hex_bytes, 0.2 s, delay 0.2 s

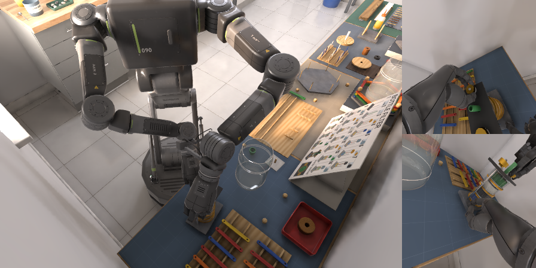R -24 883 427, 5 98 -19, 23 -20 -95, 0, tips 32 78 95, 29 110 121, 6 40 64, -10 37 59, -22 37 54. L -26 726 276, 1 100 0, 45 0 89, 18, tips 16 -31 124, 24 -65 125, 6 -65 124, -10 -40 58, -21 -39 53. Base. Camera 893, -1 79 61, 100 2 0

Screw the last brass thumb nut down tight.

800800800800800800FFF8008008007F97F18048008008008008008008008008007FD8017FC7E87FDB3DF697EC84981A8047D38108027EE813800800800800800800800800800
